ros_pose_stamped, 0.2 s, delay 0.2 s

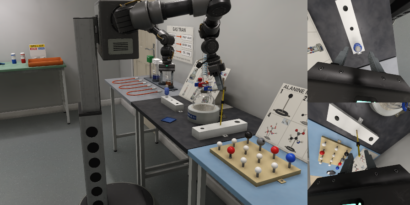R 529 -261 250, 25 -19 -95, 60 80 0, 34. L 423 320 156, -10 -24 -97, -93 37 0, 60. Base. Camera -140 -1505 601, 24 92 -30, 97 -25 -1
right_pose: {position: {x: 0.5287, y: -0.2615, z: 0.2501}, orientation: {x: 0.312, y: 0.937, z: -0.052, w: 0.148}}
right_gripper: {position: 0.0337}
left_pose: {position: {x: 0.4234, y: 0.3204, z: 0.1560}, orientation: {x: 0.559, y: -0.819, z: 0.073, w: 0.110}}
left_gripper: {position: 0.0596}
base: {forward: 0.0000, left: 0.0000, turn_left: 0.000}

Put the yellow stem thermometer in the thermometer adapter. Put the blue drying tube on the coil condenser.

right_pose: {position: {x: 0.5308, y: -0.2627, z: 0.2437}, orientation: {x: 0.312, y: 0.937, z: -0.052, w: 0.148}}
left_pose: {position: {x: 0.4243, y: 0.3186, z: 0.1469}, orientation: {x: 0.559, y: -0.819, z: 0.072, w: 0.110}}
base: {forward: 0.0002, left: 0.0000, turn_left: 0.000}
